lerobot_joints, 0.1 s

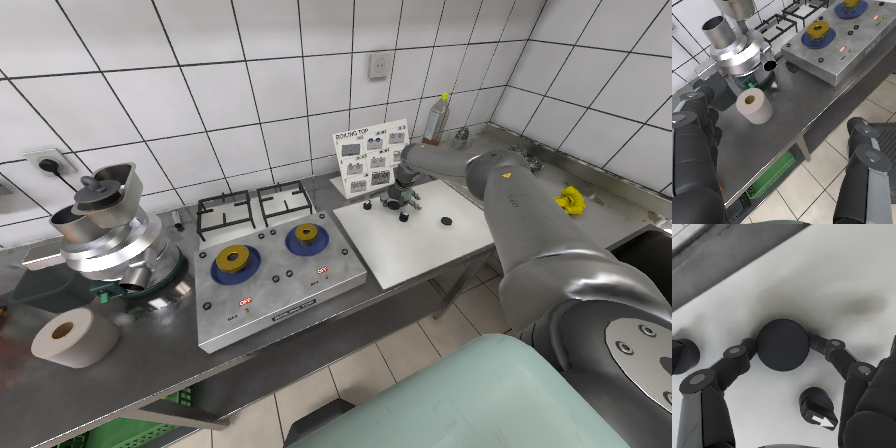R joints 88 44 -117 46 -49 5 -145, 703 -559 851, 32 -19 -93, -44 -90 3, 50, tips 0 -36 145, 23 102 129, 0 32 147, -23 101 131. L joints 104 143 -75 129 -64 45 134, 279 477 1160, 73 -46 -51, -65 -70 -30, 126, tips 0 76 145, 23 -74 147, 0 -74 147, -23 -74 147. Torso joints 744. Base. Head -24 45. Camera 127 -32 1473, 65 -28 -71, -40 -92 0
{"right_j1.pos": 87.6, "right_j2.pos": 44.5, "right_j3.pos": -117.2, "right_j4.pos": 46.5, "right_j5.pos": -49.3, "right_j6.pos": 4.6, "right_j7.pos": -144.7, "right_grip.pos": 40, "right_thumb_x.pos": 0.0, "right_thumb_y.pos": -36.1, "right_thumb_z.pos": 145.4, "right_index_x.pos": 23.0, "right_index_y.pos": 102.2, "right_index_z.pos": 129.2, "right_middle_x.pos": 0.0, "right_middle_y.pos": 32.1, "right_middle_z.pos": 147.2, "right_ring_x.pos": -23.0, "right_ring_y.pos": 100.9, "right_ring_z.pos": 130.8, "left_j1.pos": 104.1, "left_j2.pos": 143.2, "left_j3.pos": -74.7, "left_j4.pos": 128.7, "left_j5.pos": -64.3, "left_j6.pos": 44.7, "left_j7.pos": 134.3, "left_grip.pos": 100, "left_thumb_x.pos": 0.0, "left_thumb_y.pos": 75.7, "left_thumb_z.pos": 144.9, "left_index_x.pos": 23.0, "left_index_y.pos": -74.1, "left_index_z.pos": 146.5, "left_middle_x.pos": 0.0, "left_middle_y.pos": -74.1, "left_middle_z.pos": 146.5, "left_ring_x.pos": -23.0, "left_ring_y.pos": -74.1, "left_ring_z.pos": 146.5, "t1.pos": 743.6, "forward.pos": 0.0, "left.pos": 0.0, "turn_left.pos": 0.0, "pan.pos": -23.7, "tilt.pos": 45.1}

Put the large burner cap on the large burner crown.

{"right_j1.pos": 87.6, "right_j2.pos": 44.5, "right_j3.pos": -117.3, "right_j4.pos": 46.5, "right_j5.pos": -49.3, "right_j6.pos": 4.6, "right_j7.pos": -144.7, "right_grip.pos": 25, "right_thumb_x.pos": 0.0, "right_thumb_y.pos": -10.1, "right_thumb_z.pos": 137.4, "right_index_x.pos": 23.0, "right_index_y.pos": 97.2, "right_index_z.pos": 133.2, "right_middle_x.pos": 0.0, "right_middle_y.pos": -4.9, "right_middle_z.pos": 132.2, "right_ring_x.pos": -23.0, "right_ring_y.pos": 97.9, "right_ring_z.pos": 132.8, "left_j1.pos": 104.1, "left_j2.pos": 143.2, "left_j3.pos": -74.7, "left_j4.pos": 128.7, "left_j5.pos": -64.3, "left_j6.pos": 44.7, "left_j7.pos": 134.3, "left_grip.pos": 100, "left_thumb_x.pos": 0.0, "left_thumb_y.pos": 75.8, "left_thumb_z.pos": 144.9, "left_index_x.pos": 23.0, "left_index_y.pos": -74.1, "left_index_z.pos": 146.5, "left_middle_x.pos": 0.0, "left_middle_y.pos": -74.1, "left_middle_z.pos": 146.5, "left_ring_x.pos": -23.0, "left_ring_y.pos": -74.1, "left_ring_z.pos": 146.5, "t1.pos": 743.6, "forward.pos": 0.0, "left.pos": 0.0, "turn_left.pos": 0.0, "pan.pos": -23.6, "tilt.pos": 45.1}
